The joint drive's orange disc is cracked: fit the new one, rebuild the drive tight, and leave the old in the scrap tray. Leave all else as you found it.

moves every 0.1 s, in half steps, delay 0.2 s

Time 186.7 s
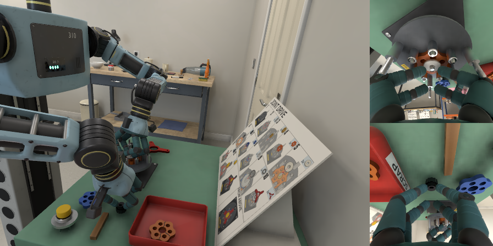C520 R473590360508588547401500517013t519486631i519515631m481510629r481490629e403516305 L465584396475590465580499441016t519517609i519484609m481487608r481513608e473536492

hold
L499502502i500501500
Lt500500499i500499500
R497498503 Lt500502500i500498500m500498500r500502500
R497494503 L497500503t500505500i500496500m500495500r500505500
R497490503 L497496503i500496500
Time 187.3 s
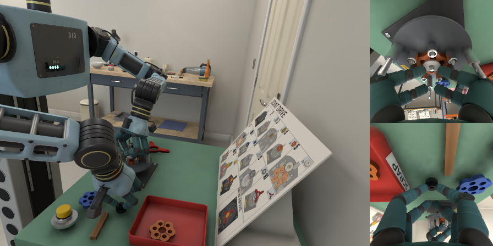C520 R473590360508588546401500517013t519487631i519516631m481509629r481491629e403516305 L465584396475590465580499441017t519517609i519484609m481487608r481513608e473536492

R499484504 L497492503t500504500
R499472512e504488499 L499486502t500501500
R498458524e503480497 L499478502i500499500m500497500r500503500
R493442550 L500464506500498500500t500499500i500499500r500503501
R491430580500502500500 L503450513502494499500t500504501i500495501m500493502r500507502
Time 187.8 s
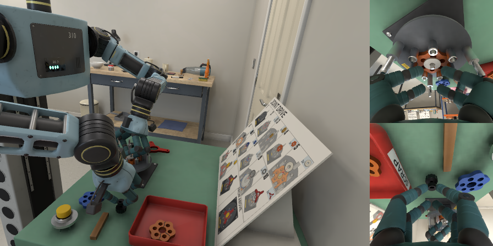C520 R473587361508588547402500517013t519487631i519516631m481509629r481491629e402515305 L465583396475590465580499441026t519522609i519480609m481482608r481518608e473536492

R487428610 L512440539502488499500t500506503i500493503m500492504r500508504
R485430631 L523438568505482497500m500493503r500507503
R484442645 L535452603507478498500
R485454649500500500500t500503500i500493498 L541474625507476498500
R484478643 L545502639509474498500e465470623
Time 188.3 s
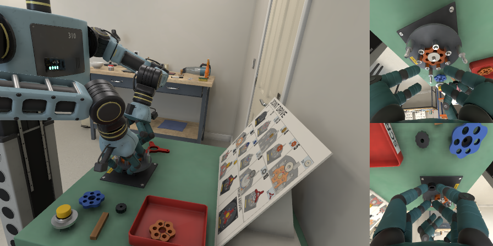C520 R472574378509588546402500518013t519487631i519516631m481509629r481491629e407512306 L467573402479591464584498446037t519527612i519474611m481474611r481526611e474532496

R486500629 L545522641509474498500
R488522592 L543536632509474498500
R491532558 L539542616509476498500
R493528527 L528542586507480498500
L519538559506486500500
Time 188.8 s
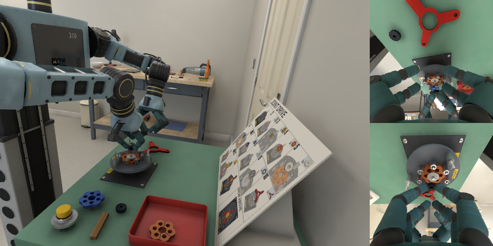C520 R470572403508589546402500518013t519486632i519515631m481509629r481491629e422513314 L476575428487593466592499462038t519528612i519473612m481473611r481527612e468527519

L508526531504492499500
hold
hold
hold
L498500501
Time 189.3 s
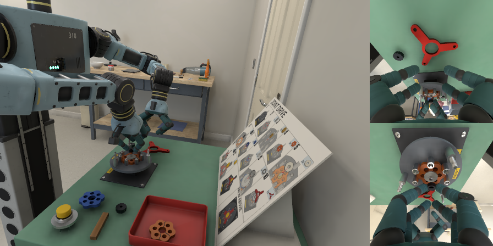C520 R469575405509588546402500518013t519486632i519515631m481509629r481491629e424515316 L480581438490594467595500469038t519528612i519473612m481473611r481527612e462525528

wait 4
R499500498 L499498498
hold
hold
hold
L498500499
R498498499
hold
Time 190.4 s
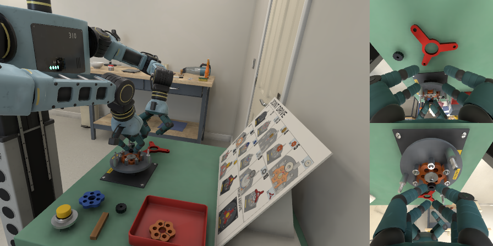C520 R469575405509588546402500518013t519486632i519515631m481509629r481491629e424515315 L480581438490594468595500469038t519528612i519473612m481473611r481527612e462525528

R498502499501502498500
R498506499501504496500
R498510499502506494500
R498510499
R498508499
R498506501
R498506501
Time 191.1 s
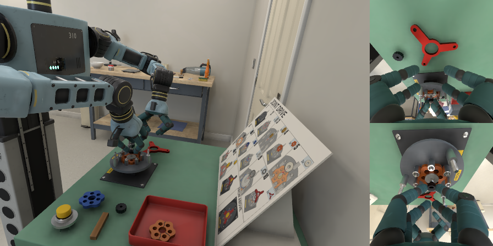C520 R469577405512588546402502521013t519486632i519515631m481509629r481491629e423516315 L480581437490594468595500469038t519528612i519473612m481473611r481527612e462525528

R498506499
hold
R498504499
R498504499
R498506499
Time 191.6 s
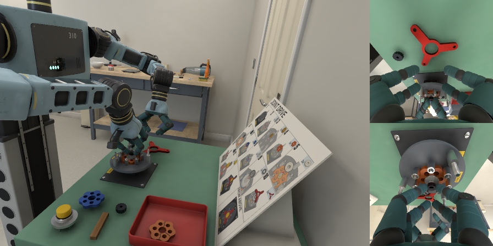C520 R469578405512588546402502521013t519486632i519515631m481509629r481491629e423516315 L480581438490594468595500469038t519528612i519473612m481473611r481527612e462525528

R498506499
hold
hold
hold
hold
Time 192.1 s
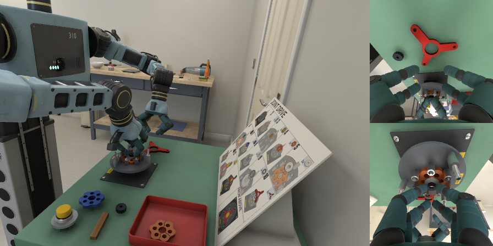C520 R469579405512588546402502521013t519486632i519515631m481509629r481491629e423517315 L480581438490594468595500469038t519528612i519473612m481473611r481527612e462525528

R498500499t500502499i500497499
R498502499t500501500i500501500
Rt500498500i500502500m500502500r500498500
Rt500495500i500504500m500505500r500495500
R498498499t500494500i500506500m500507501r500493501
R498494499t500495499i500507500m500507501r500493501
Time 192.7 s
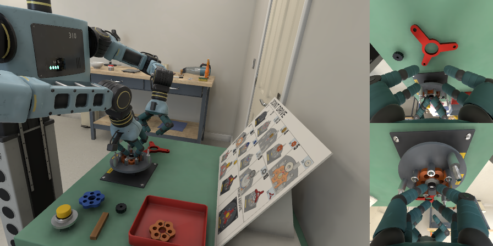C520 R469579405512588546402502521015t519485632i519516631m481509629r481491629e423517315 L480581438490594468595500469038t519528612i519473612m481473611r481527612e462525528

R498486501t500498499i500506500m500506501r500494501
R496478499t500500499i500501500e501482496
R491476487t500501500i500497500m500503501r500497501e490480489
R486478469498500501500t500494500i500503500m500509500r500491500
R476486442493498502500t500483500i500515500m500519500r500481500
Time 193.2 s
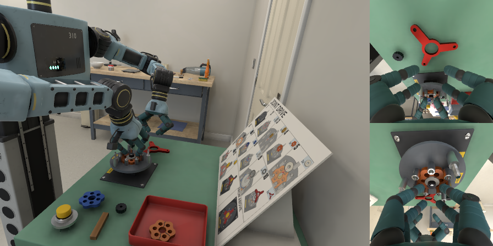C520 R469578404512588546402502521027t519480631i519523631m481517630r481483630e423516315 L480581437490594468595500469038t519528612i519473612m481473611r481527612e462525528

R469496415488498505500m500518500r500482500
R460506394484498504500
R456516380482498505500
R451524375482498505500
R451530375481498507500
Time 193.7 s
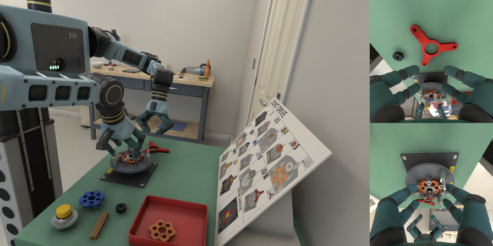C520 R465576393511590542402502520054t519465631i519535631m481535631r481465631e415512309 L480581438490594468595500469038t519528612i519473612m481473611r481527612e462525528

R455534384481498507500
R460536396482498505500
R467534421484498504500
R476530444489498503500
R486520469
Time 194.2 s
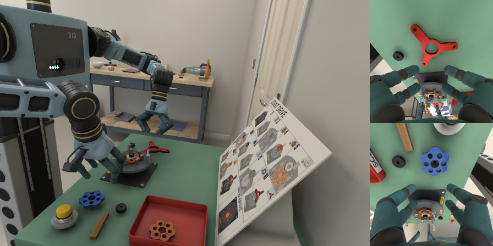C520 R457581369507595532402501519057t519463631i519537631m481537631r481463631e397510303 L480581437490594468595500469038t519528612i519473612m481473611r481527612e462525528

R493512486
hold
hold
hold
hold
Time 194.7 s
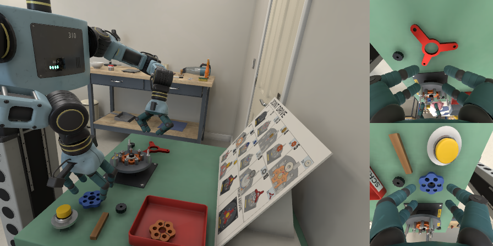C520 R454585362505596527402500518057t519463631i519537631m481537631r481463631e392510302 L480581437490594468595500469038t519528612i519473612m481473611r481527612e462525528

hold
R498508501
R497518503499500502500
R497526503
R499526504
R499520502
hold
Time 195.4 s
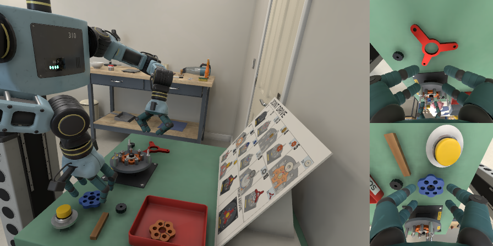C520 R453588362504596527402499518057t519463631i519537631m481537631r481463631e393511303 L480581437490594468595500469038t519528612i519473612m481473611r481527612e462525528

R498506499
hold
hold
hold
Rt500511500i500489500m500489500r500511500
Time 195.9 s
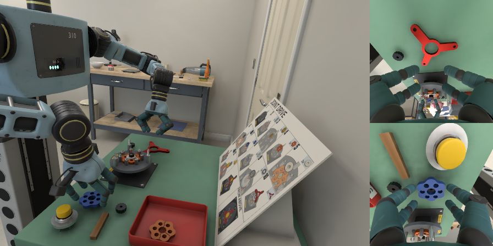C520 R454591362504596527402499518057t519463631i519537631m481537631r481463631e394512303 L480581437490594468595500469038t519528612i519473612m481473611r481527612e462525528

Rt500504500i500494500m500494500r500506500
Rt500504500i500496500m500496500r500504500
Rt500499500i500501500m500495500r500505500
Rt500504499i500496499
Rt500505499i500493499m500494499r500506499
Ri500492499
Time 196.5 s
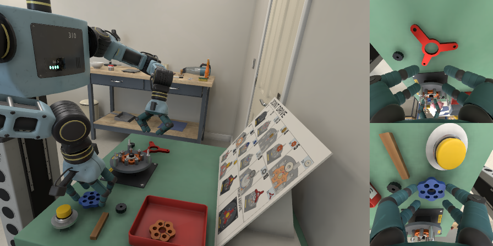C520 R454591362504596527402499518052t519466631i519535631m481530631r481470631e394512303 L480581437490594468595500469038t519528612i519473612m481473611r481527612e462525528

Rt500505500i500492499m500496499r500504499
hold
hold
R498498501
R498494501
R498490501
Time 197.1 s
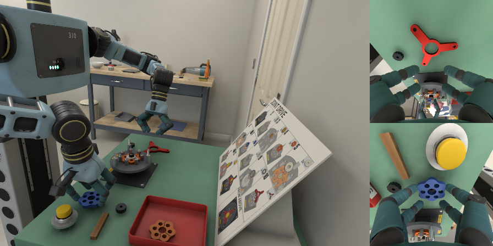C520 R454591362504596527402499518050t519468631i519534631m481524630r481476630e394512303 L480581437490594468595500469038t519528612i519473612m481473611r481527612e462525528

R499484502
R499472502
R500456506
R505432518e507476498
R511412536e524476502
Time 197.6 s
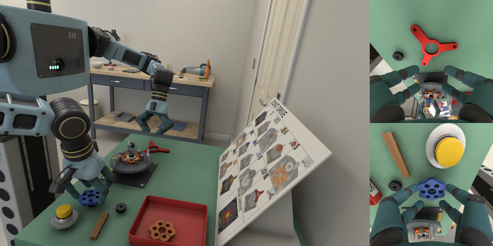C520 R454589362505596527402499518050t519468631i519534631m481524630r481477630e394511303 L480581437490594468595500469038t519528612i519473612m481473611r481527612e462525528

R521406562
R528410586500498500500
R537428607
R542448621500498500500
R546472630500498500500
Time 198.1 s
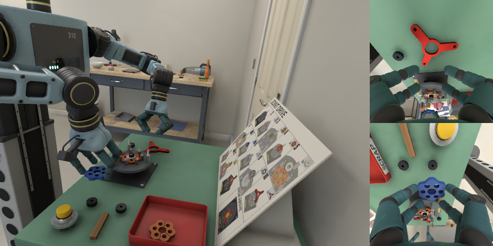C520 R457573370505596527402500518050t519468631i519534631m481523630r481477630e399508303 L480581437490594468595500469038t519528612i519473612m481473611r481527612e462525528

R546496630e632502573
R541522619
R533542600
R521550568
R512548540
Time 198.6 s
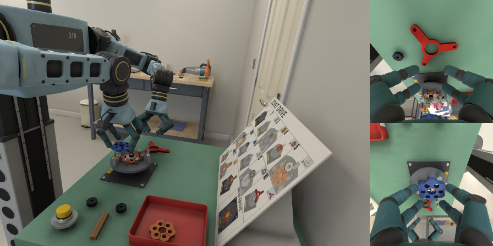C520 R466568394504596526401499517050t519468631i519534631m481523630r481477630e424507314 L480581437490594468595500469038t519528612i519473612m481473611r481527612e462525528

R504534518
hold
R498506501501498498500
hold
R498500499
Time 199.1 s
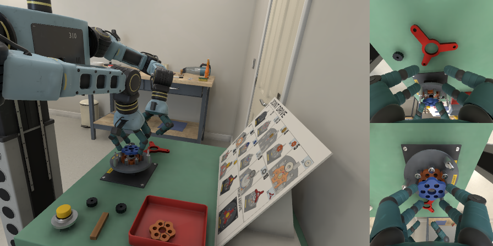C520 R469576403504596526401499517050t519468631i519534631m481523630r481477630e432511321 L480581438490594468595500469038t519528612i519473612m481473611r481527612e462525528

hold
hold
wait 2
R499504498504500501500
R499510496508500500500
R499512496
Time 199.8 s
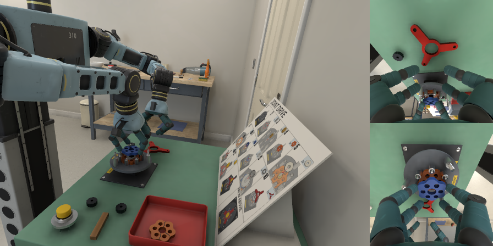C520 R469576403504596527401500516050t519468631i519534631m481523630r481477630e432512321 L480581438490594468595500469038t519528612i519473612m481473611r481527612e462525528

R499512496
R499510498
R498510499
R498508499
R498506501
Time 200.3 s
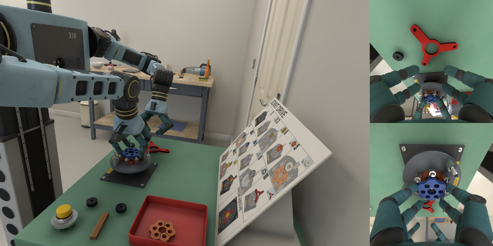C520 R469578402504595530401499516050t519468631i519534631m481523630r481477630e430513320 L480581437490594468595500469038t519528612i519473612m481473611r481527612e462525528

R498504499
hold
R498500499
hold
hold
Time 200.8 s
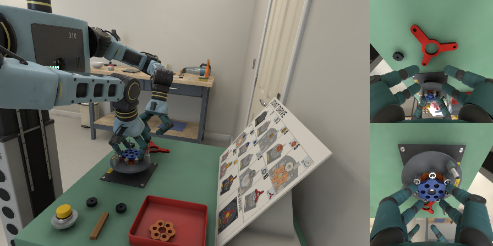C520 R469580403504595530401499516050t519468631i519534631m481523630r481477630e430514320 L480581438490594468595500469038t519528612i519473612m481473611r481527612e462525528

R498500499t500502500i500496500
Rt500501500i500501500
Rt500498500i500502500m500502500r500498500
Rt500496500i500504500m500505500r500495500
R498498499t500493500i500506500m500512501r500488501
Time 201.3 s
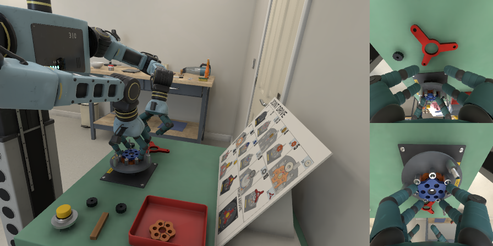C520 R469580403504595530401499516052t519467631i519535631m481523630r481477630e430514320 L480581438490594468595500469038t519528612i519473612m481473611r481527612e462525528

R498494499t500495500i500504500m500511501r500489501
R498486499t500499500i500499500m500509501r500491501
R498478499
R498468499
R496462499t500505500i500495500m500495500r500505500
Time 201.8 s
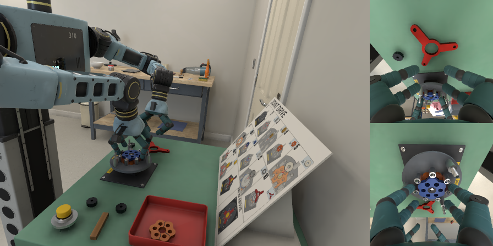C520 R469579403504595530401499516061t519462631i519539631m481535631r481465631e430514320 L480581438490594468595500469038t519528612i519473612m481473611r481527612e462525528

R490454489498502501500t500511500i500488500m500495500r500505500
R484450473496504501500i500489500m500495500r500505500
R472456434489506503500t500505500i500495500m500495500r500505500
R455470397482508504500t500503500i500496500m500495500r500505500
R441492364478512504500i500498500m500499500r500501500e404472435
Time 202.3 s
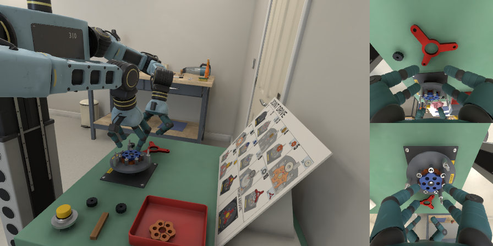C520 R468571400504596529402499518040t519472631i519528631m481532631r481468631e429510319 L480581438490594468595500469038t519528612i519473612m481473611r481527612e462525528

R432512345476514504500t500506499i500493499m500494499r500506499
R430530338476514506500t500501500i500499500m500497500r500503500
R430542338475514508500
R433550347475514508500
R439552364475512508500
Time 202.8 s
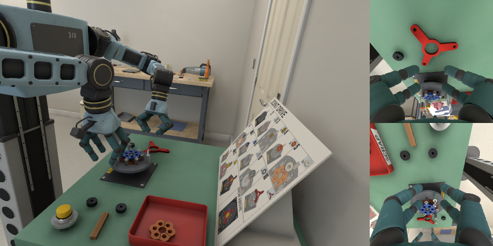C520 R457571373504599515403500526032t519476631i519524631m481526631r481474631e410506307 L480581437490594468595500469038t519528612i519473612m481473611r481527612e462525528

R452550394479510507500
R466544427484508506500
R480530457
hold
hold
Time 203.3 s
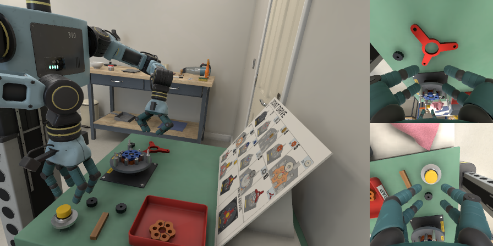C520 R447580350501600502406500533035t519475631i519526631m481526631r481474631e390507302 L480581437490594468595500469038t519528612i519473612m481473611r481527612e462525528

R496502499
hold
hold
hold
R498508499
R498520499
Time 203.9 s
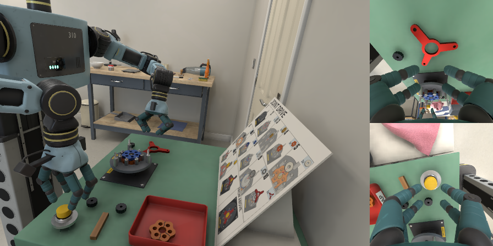C520 R446582348500600500406500534035t519475631i519526631m481526631r481474631e389507302 L480581437490594468595500469038t519528612i519473612m481473611r481527612e462525528

R498528499
R498528501
R498520501
hold
hold
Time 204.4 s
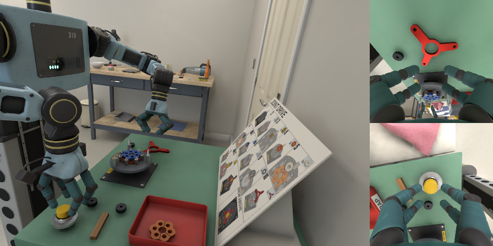C520 R446586348500600500406500533035t519475631i519526631m481526631r481474631e390508302 L480581437490594468595500469038t519528612i519473612m481473611r481527612e462525528

hold
Rt500507500i500494500m500494500r500506500
Rt500503499i500497499m500497499r500503499
Rt500506498i500492498m500492498r500508498
Rt500501500i500495500m500495500r500505500
Rt500499500
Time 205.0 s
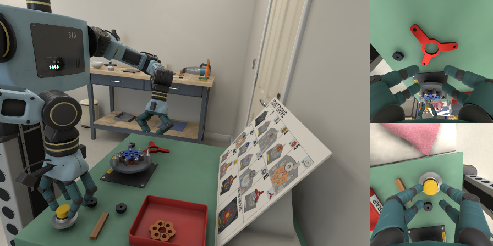C520 R446587348500600500406500533028t519478631i519523631m481523631r481477631e390509302 L480581437490594468595500469038t519528612i519473612m481473611r481527612e462525528

Ri500502501m500497501r500503501
Rm500496500r500504500
Rt500503500i500496499m500497499r500503499
Rt500506499i500490497m500493498r500507498
Rt500509498i500484495m500489496r500510496
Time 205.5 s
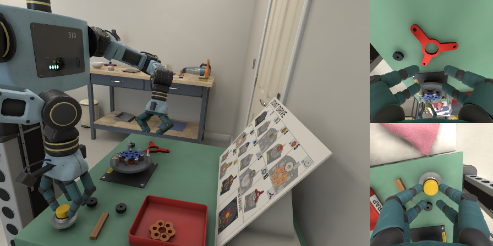C520 R446587348500600500406500534028t519478631i519521631m481517631r481483631e390509302 L480581437490594468595500469038t519528612i519473612m481473611r481527612e462525528

Rt500509497m500490496r500510496
Rt500510497i500486495m500492497r500508497
hold
Rr500503499
hold
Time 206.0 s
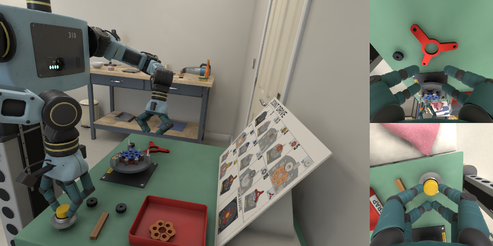C520 R446587348500600500406500533023t519480631i519519631m481507627r481493627e390509302 L480581437490594468595500469038t519528612i519473612m481473611r481527612e462525528

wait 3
R499496502
R499494502
R499490502
R499486502
R502472509498496499500
R505458520498492499500
R513440545498482499500
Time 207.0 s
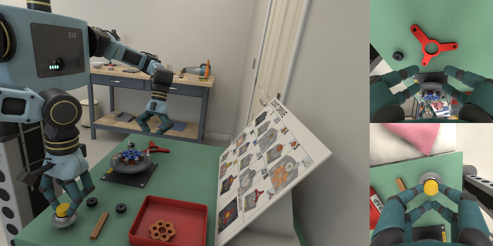C520 R447586348500600500406500534022t519480631i519519631m481507628r481493628e390508302 L480581437490594468595500469038t519528612i519473612m481473611r481527612e462525528

R521428570500476500500e566484509
R531420593500470500500e595480517
R537420609500466500500e618474530
R541424619500464500500
R543430625500464500500
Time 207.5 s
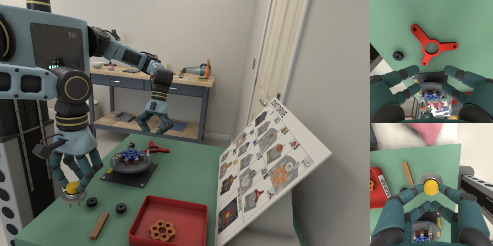C520 R450575357500600500403500523022t519480631i519519631m481507628r481493628e398506303 L480581437490594468595500469038t519528612i519473612m481473611r481527612e462525528

R543438632502464501500
R545448634502464501500
R546464637502464501500
R546484637502464499500
R540516621502466499500
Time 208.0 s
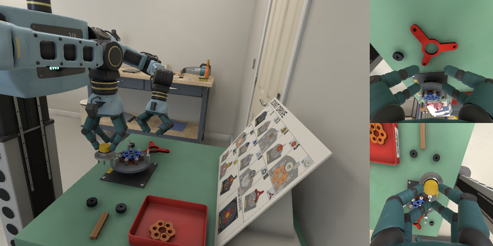C520 R459562381500600499400500498022t519480631i519519631m481507628r481493628e424502314 L480581437490594468595500469038t519528612i519473612m481473611r481527612e462525528

R532542598502468499500
R518556563502474499500
R508554533502480499500e521520530
R503538511
R499520502
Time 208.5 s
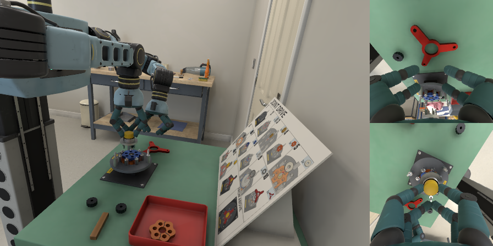C520 R467564404499600500403499476022t519480631i519519631m481507628r481493628e442503332 L480581438490594468595500469038t519528612i519473612m481473611r481527612e462525528

hold
hold
hold
hold
hold
hold
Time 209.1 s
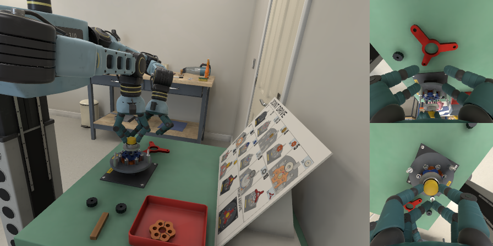C520 R467569405500600500404500471022t519480631i519519631m481507628r481493628e443505334 L480581438490594468595500469038t519528612i519473612m481473611r481527612e462525528

hold
R498504499499512498500 L498508501504498499500
R498510499497522497500 L498518506511496497500
R498512499497522497500 L497536510522490494500
R498510499 L499550512534486490500
R498508499 L498558514542484489500
R498508499 L499556512544484489500
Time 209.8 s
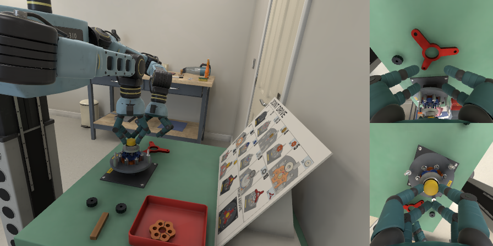C520 R467571405501600499402501480022t519480631i519519631m481507628r481493628e443505334 L480584439492596474596500472038t519528612i519473612m481473611r481527612e462526527

R498508499 L497546510538486491500
R498510499 L498534506527490493500
R498510499 L499520504516494494500
R498510499
R498508499
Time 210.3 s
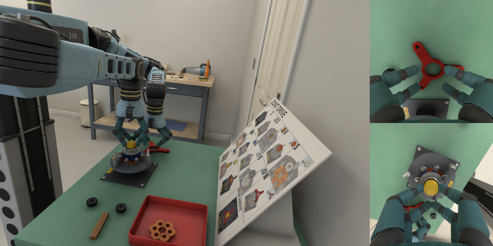C520 R467573405501600499402501481022t519480631i519519631m481507628r481493628e443506334 L480594441499600498598500481038t519528612i519473612m481473611r481527612e467531518

R496508499
R496508499
R496508499
hold
hold
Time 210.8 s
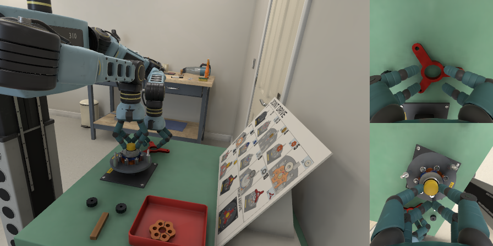C520 R467575405501600499402501481022t519480631i519519631m481507628r481493628e443507334 L481595442501600500598499482038t519528612i519473612m481473611r481527612e467531517

hold
hold
Rt500509497i500487496m500498499r500502499 L496508499501500502500
R499500502t500506498i500491497m500499499r500501499 L496516499
Rt500502499i500497499m500499500r500501500 L496522499
R500502500t500499500i500501500m500501500r500499500 L498520499
